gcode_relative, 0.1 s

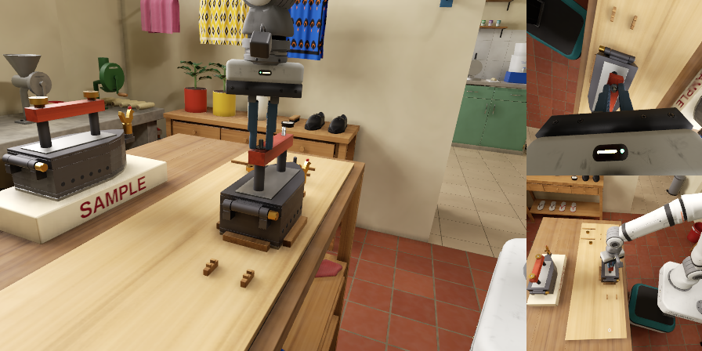R 514 97 996, 1 0 -100, 78 62 1, 14. Camera 175 529 1139, 57 -75 -34, -78 -62 5

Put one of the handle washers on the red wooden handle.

G91 G1 X0.2 Y0.0 Z-0.3 A0.0 B0.0 C0.0 S24.5
